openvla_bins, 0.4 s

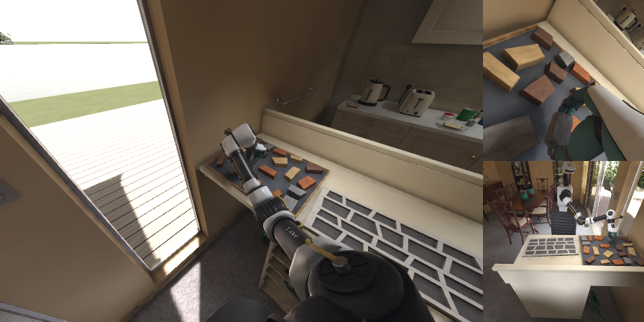R 58 -1 812, -2 79 61, 60 -48 64, 50, tips 15 15 124, 23 78 125, 6 82 125, -10 43 56, -22 42 51. Base. Head -38 36. Camera 1463, 2 -79 -61

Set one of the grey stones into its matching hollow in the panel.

132 132 124 127 186 173 93 128 128 128 128 128 128 128 128 128 128 128 128 128 128 128 128 128 128 128 128
